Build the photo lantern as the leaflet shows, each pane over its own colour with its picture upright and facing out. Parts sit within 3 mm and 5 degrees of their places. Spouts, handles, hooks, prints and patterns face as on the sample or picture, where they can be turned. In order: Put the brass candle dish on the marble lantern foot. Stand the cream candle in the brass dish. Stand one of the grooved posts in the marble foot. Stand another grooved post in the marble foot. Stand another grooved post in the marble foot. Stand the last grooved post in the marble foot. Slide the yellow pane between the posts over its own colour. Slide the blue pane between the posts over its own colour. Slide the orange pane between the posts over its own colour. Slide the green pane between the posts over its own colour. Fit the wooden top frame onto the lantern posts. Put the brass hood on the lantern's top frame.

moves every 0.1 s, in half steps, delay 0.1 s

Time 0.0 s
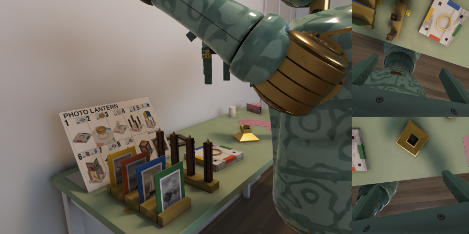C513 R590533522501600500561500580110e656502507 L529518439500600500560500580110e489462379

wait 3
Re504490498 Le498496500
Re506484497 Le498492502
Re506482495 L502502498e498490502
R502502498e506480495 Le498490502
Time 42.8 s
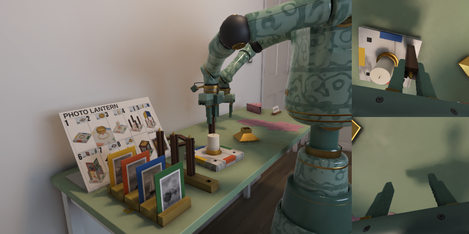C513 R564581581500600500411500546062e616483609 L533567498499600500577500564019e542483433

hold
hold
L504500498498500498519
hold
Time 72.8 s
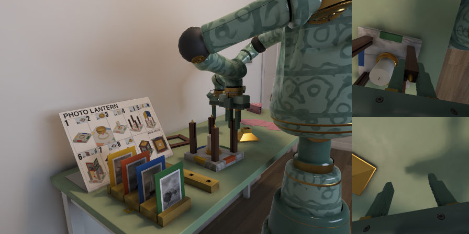C513 R557582564500600500420500560062e612483583 L551568477500600500565500424019e512491421

hold
hold
L500494498
hold
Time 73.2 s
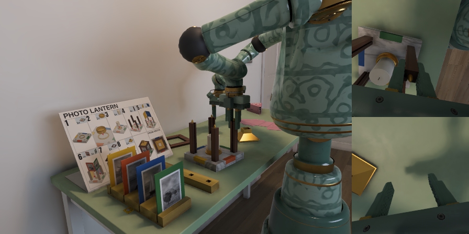C513 R557581564500600500420500560062e612483583 L551568477500600500565500424019e512491421

L500494498
L500494498500500500519
hold
hold
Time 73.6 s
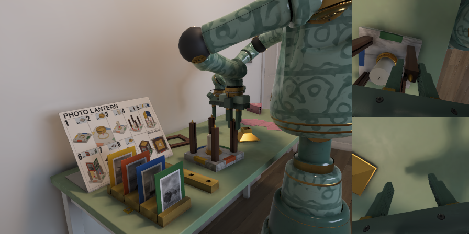C513 R557581564500600500420500560062e612483583 L551567477500600501565500424037e512491420

L500500498
L500498498
L500476500
L500450498
L489430493
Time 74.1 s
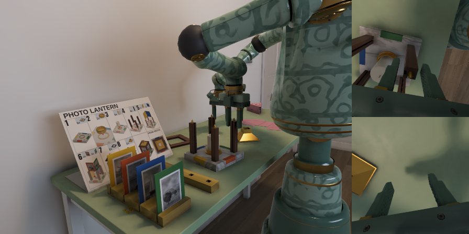C513 R557581564500600500420500560062e612483583 L551565477500600500565500424038e511489420

L472424485
L442452470498498500500
L415488457498496500497
L402506451
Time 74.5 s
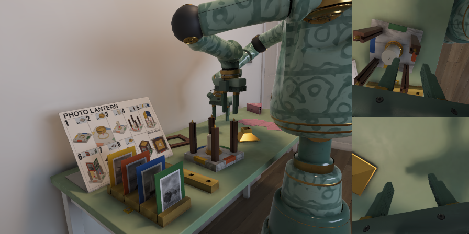C513 R557581564500600500420500560062e612483583 L544551473500600500565500424038e507478414

L402508449500498500500
L404508451500496502500
L404508453500496502500
L402508453
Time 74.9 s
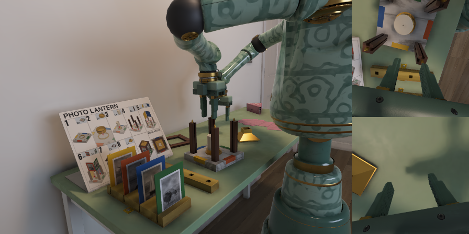C513 R557581564500600500420500560062e612483583 L523553462500600500567500426035e505477395

L402506451500496500497
L404506451500496502497
L404508451498496502500
L402508451
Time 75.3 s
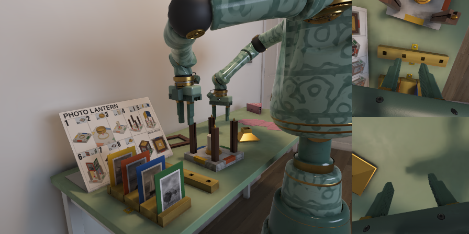C513 R557581564500600500420500560062e612483583 L502554451500600500569500427032e507478382

L402506453500498502500
L402506453500496502500
L404508451
L404506453500498502500
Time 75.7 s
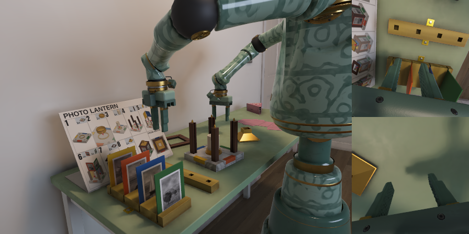C513 R557581564500600500420500560062e612483583 L480556439500600500571499429032e508479377

L404506453500496502497
L406508454
L413506460500498502500
L434504469500498502500
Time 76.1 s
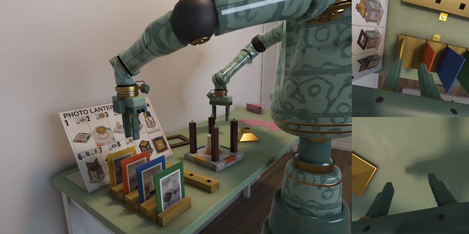C513 R557581564500600500420500560062e612483583 L459558428501600500572499431029e508482380

L458504481
L479500492
L494498499
hold
